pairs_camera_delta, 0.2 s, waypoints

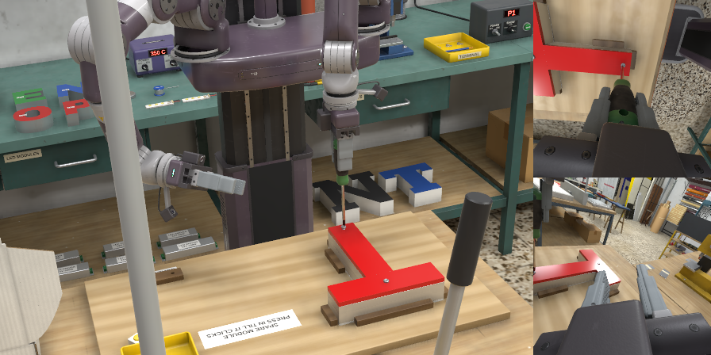R -64 17 1593, 91 21 -36, -35 -6 -93, 38. L 154 -35 1693, 6 88 46, -21 -44 87, 32. Base. Camera 1854, -5 -89 -46

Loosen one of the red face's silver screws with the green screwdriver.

R: position x=+0 y=+0 z=+0 rotation rx=+0.6 ry=-0.1 rz=+0.4 | L: position x=+0 y=-1 z=+1 rotation rx=+2.7 ry=+43.4 rz=+22.8 grip=-10 | base forward=+0 left=+0 turn_left=+0.0
